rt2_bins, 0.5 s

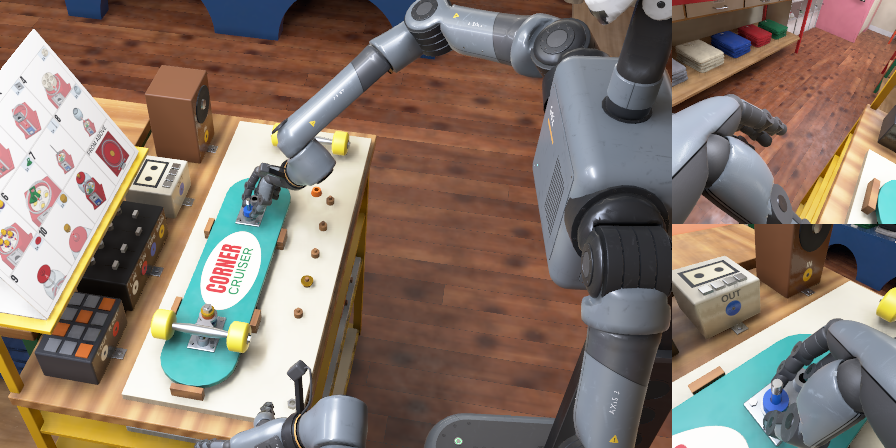R 646 -289 73, 42 27 -86, 36 -93 -11, 10, tips 17 29 123, 25 65 125, 6 45 64, -14 43 57. L 590 289 165, 38 -61 -69, -76 -63 14, 96, tips 17 13 122, 29 -106 123, 6 -107 125, -18 -107 121. Camera 410 936 1313, 3 -69 -72, -100 -6 1

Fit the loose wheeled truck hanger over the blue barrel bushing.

0 118 122 166 128 128 128 209 128 124 128 128 132 128 128 127 133 128 126 132 128 128 128 128 128 128 0 128 128 128 128 128 128 128 128 128 128 128 128
